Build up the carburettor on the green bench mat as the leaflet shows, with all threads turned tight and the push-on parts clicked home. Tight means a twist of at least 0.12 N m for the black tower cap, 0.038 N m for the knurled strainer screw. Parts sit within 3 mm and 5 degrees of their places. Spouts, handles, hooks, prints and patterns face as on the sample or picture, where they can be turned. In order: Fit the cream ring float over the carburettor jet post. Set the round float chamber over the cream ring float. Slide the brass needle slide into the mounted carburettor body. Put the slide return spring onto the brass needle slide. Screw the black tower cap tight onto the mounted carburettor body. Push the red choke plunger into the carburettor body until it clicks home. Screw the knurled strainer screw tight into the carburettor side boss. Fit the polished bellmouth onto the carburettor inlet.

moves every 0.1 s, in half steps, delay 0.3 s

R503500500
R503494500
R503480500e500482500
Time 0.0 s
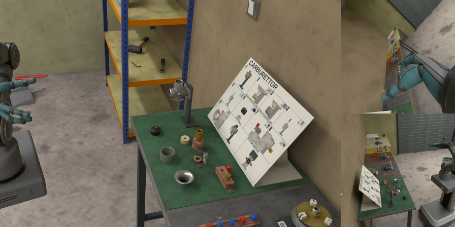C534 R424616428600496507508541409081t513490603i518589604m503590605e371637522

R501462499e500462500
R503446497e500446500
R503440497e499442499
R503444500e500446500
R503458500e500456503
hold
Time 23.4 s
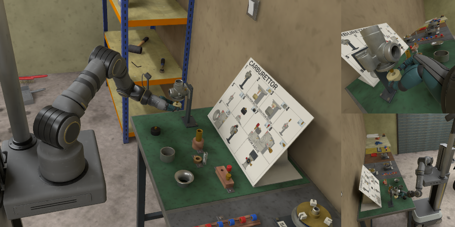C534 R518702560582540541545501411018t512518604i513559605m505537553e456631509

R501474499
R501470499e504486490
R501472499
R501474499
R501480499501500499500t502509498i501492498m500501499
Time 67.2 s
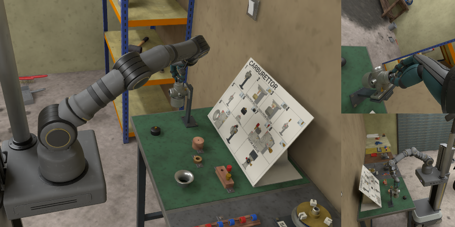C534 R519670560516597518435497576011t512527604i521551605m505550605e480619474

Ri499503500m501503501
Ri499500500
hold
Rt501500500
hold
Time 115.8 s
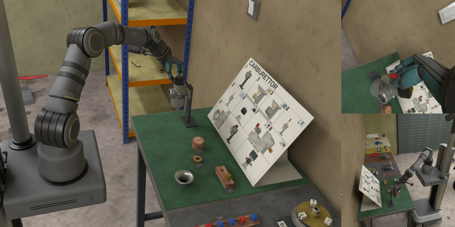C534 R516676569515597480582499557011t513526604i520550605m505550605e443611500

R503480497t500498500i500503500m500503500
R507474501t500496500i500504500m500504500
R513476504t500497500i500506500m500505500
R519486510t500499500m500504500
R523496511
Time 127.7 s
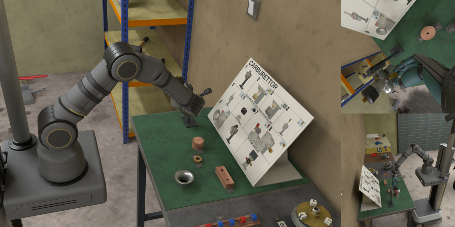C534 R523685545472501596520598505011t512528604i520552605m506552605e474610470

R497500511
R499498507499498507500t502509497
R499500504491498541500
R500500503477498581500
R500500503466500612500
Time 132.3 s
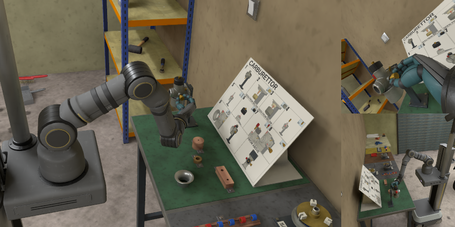C534 R522685548471500596595491529014t512525604i520551605m505552605e484625471

R500498497464500615500t501514496i499494498m500493497
R501498499464500612500
R501498499465500614500i499492497m500493497
R501500499461500621500
R501500499457500631500
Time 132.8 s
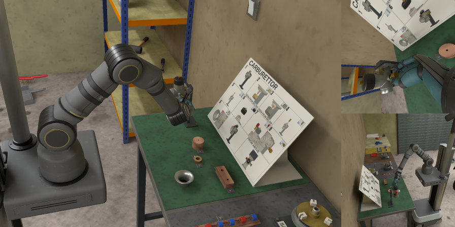C534 R522685548470499595562575520011t513529604i520552606m505552605e475610466

R500502497455500638500i498493498m499492497
R500502497454500639500
R499502496456500641500
R499500496461500626500
R499500496473500585500
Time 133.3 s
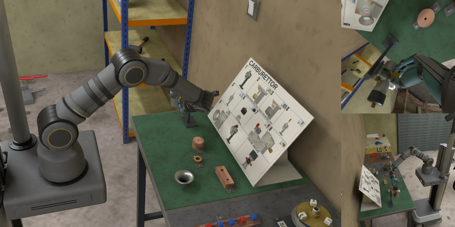C534 R523685548471499596478597494010t513529604i521551605m505552605e478616473

R499498496487500543500t501512496i499494498m500495498
hold
hold
hold
Rt501509498i499497499m500497499
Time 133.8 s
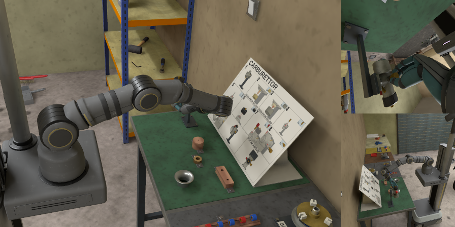C534 R522685548471501596423559476010t513527604i520550605m505550605e488639478

Rt500502500i500499500m500499500
Rt500499500i500501500m500501500
R499498499506500491500t500499500i500502500m500502500
R500498500516500454500t500499500i500502500m500503500
R500498500530500412500t500498500i500503500m500503500
R500496500538500378500t500496499i500504500m500504500
R499496496540500364500t500497500i500504500m500504500
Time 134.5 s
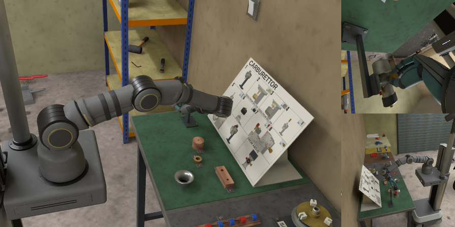C534 R522686548471500596424560477014t513524605i520551605m505551605e488639478

R499498496540502361500i500504500
R499500496540502364500m500502500
R500502497538500372500
R500502497534500382500m501501500e491476455
R500502497529500389500
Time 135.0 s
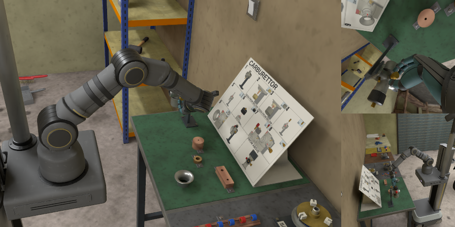C534 R522685548471498596498600501023t513521604i520556605m505557605e478616473

R497502497531502393500e511508486
R500502497531502393500
R503502497534502385500
R506500497536502374500
R506500497540502364500
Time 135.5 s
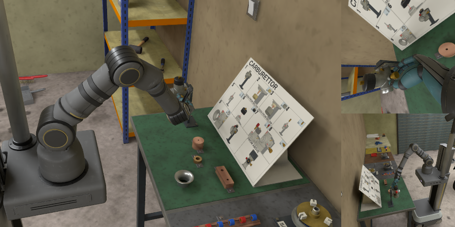C534 R522685548470499595572566523024t513521605i520557605m506558605e475611464

R504500499543502361500
R503500497543502361500
R499500499543500364500t500502500i500499500m500499500
R499500499534500396500t500506500i500495500m500495500
hold
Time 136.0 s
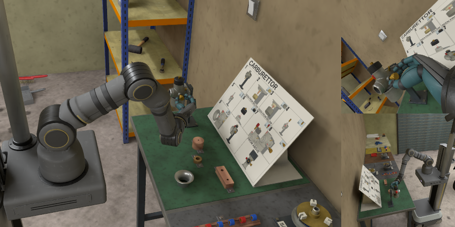C534 R522685548471501596593476528024t513521605i520557605m506558605e485624467

R500498497497500514500i500495500m500495500
R500498497479500574500t499500500i500495500m500495500
R500496497465500617500i500495500m500495500
R499498499460500634500i500495500m500495500
R499500499458500638500i499494500m499500500
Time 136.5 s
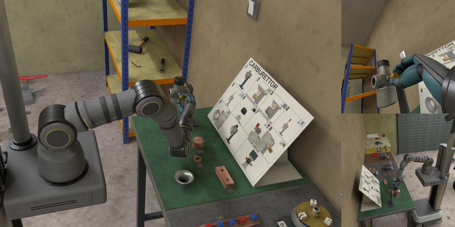C534 R522685548471500596571433521014t513525605i520552605m506552605e490639471

R497500500458500638500t501504499i499499499m499498499
R496500499460500631500t501509498i499497499m499495498
R496498499462498619500t502514496i498495497m500492497
R499498499465500611500t501513496i498492497m500491496
R500498500466500607500i498491497
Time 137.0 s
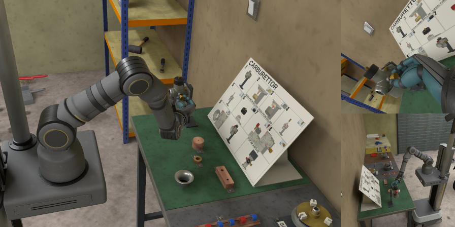C534 R522685548471499596592526528012t512525605i520549606m505551606e482618465

R501498499466500607500
R500498500465498611500i498491497
R500498500461500624500
R499498499457500634500
R500500497455500638500
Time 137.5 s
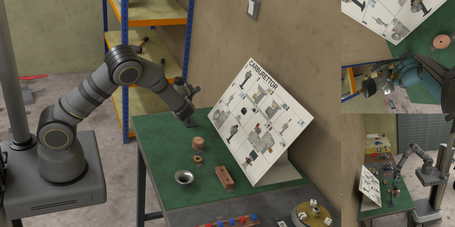C534 R522685548471499596543589514010t513528604i521550606m506551606e475610465

R500500497457500639500
R499500499457500639500
R497498497465500611500
R499498496478498568500
hold
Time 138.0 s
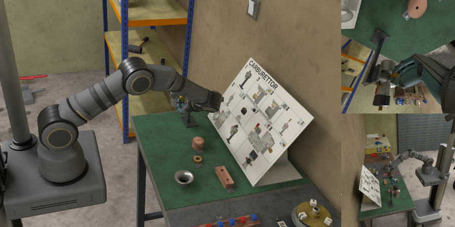C534 R523685548472500596452586486010t513528604i520550606m506551606e482623474

Rt499508498i499494498m500494498
Rt499510497m500494497
hold
Rt500506499i499497499m499497499
Rt500501500i499500500m499500500
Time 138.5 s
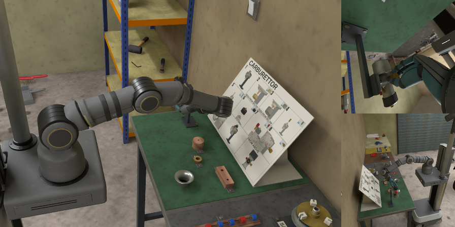C534 R522686548471501596422558476011t513526604i520549605m506550606e488640477

R499496499503500497500t500499500i500501500m500501500
Rt500498500i500502500m500502500
R500496500509500470500i500502500m500502500
R500498500522502429500t500497500i500503500m500503500
R501498499535502389500t500495500i500508500m500506500
R500498497540500369500t500497500i499508499
R499498496540500364500i499505500
